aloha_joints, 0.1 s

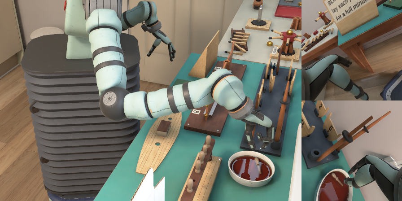R joints 9 54 27 93 71 -82 17, 471 -592 77, 3 -15 -99, 99 -13 5, 6, tips 13 26 105, 13 52 105, 6 37 62. L joints -7 12 -21 142 43 -115 61, 292 143 -20, -23 -13 -96, -97 9 22, 81, tips 13 10 103, 18 -89 104, 3 -90 105. Torso joints 176. Base. Camera 116 -1398 764, 7 84 -54, 100 -9 -1
[-0.127, 0.205, -0.360, 2.478, 0.742, -2.014, 1.056, 1.00, 0.013, 0.010, 0.103, 0.018, -0.089, 0.104, 0.003, -0.090, 0.105, 0.150, 0.934, 0.474, 1.630, 1.243, -1.434, 0.298, 0.07, 0.013, 0.026, 0.105, 0.013, 0.052, 0.105, 0.006, 0.037, 0.062, 0.176, 0.000, 0.000, 0.000]

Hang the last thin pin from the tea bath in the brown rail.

[-0.128, 0.206, -0.360, 2.478, 0.742, -2.013, 1.056, 1.00, 0.013, 0.010, 0.103, 0.018, -0.089, 0.104, 0.003, -0.090, 0.105, 0.164, 0.942, 0.449, 1.625, 1.237, -1.442, 0.283, 0.08, 0.013, 0.026, 0.105, 0.013, 0.052, 0.105, 0.006, 0.037, 0.062, 0.176, 0.000, 0.000, 0.000]
